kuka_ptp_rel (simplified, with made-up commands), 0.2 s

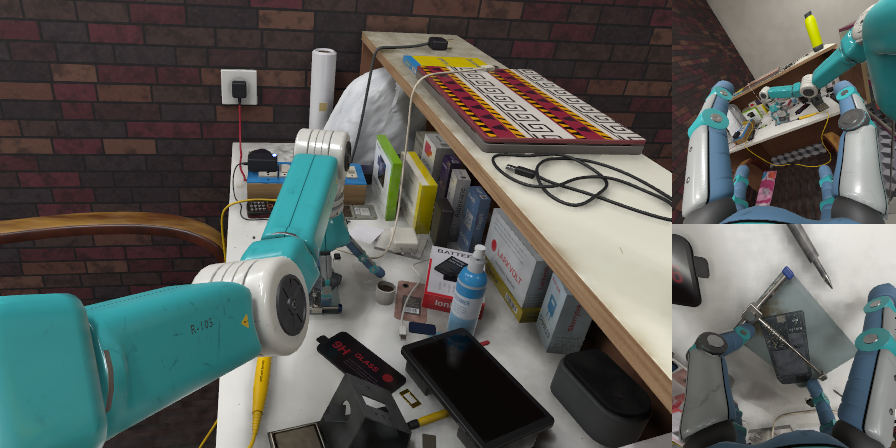R joints 50 38 12 49 18 -104 -18, 546 -554 21, -1 -6 -100, 100 -3 -1, 84, tips 0 -49 123, 96 0 108, 0 48 123, -91 0 113. L joints 37 45 -15 137 -82 46 -85, 339 61 326, 8 -99 -7, -95 -10 31, 126, tips 0 73 123, 73 0 123, 0 -73 123, -73 0 123. Torso joints 363. Camera -131 -443 528, 85 -16 -51, -14 -99 7

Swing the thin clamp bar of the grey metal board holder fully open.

R: PTP_REL {A1 -0.11, A2 -0.05, A3 0.01, A4 -0.15, A5 0.00, A6 0.26, A7 -0.04}
R: GRIP(86.4)
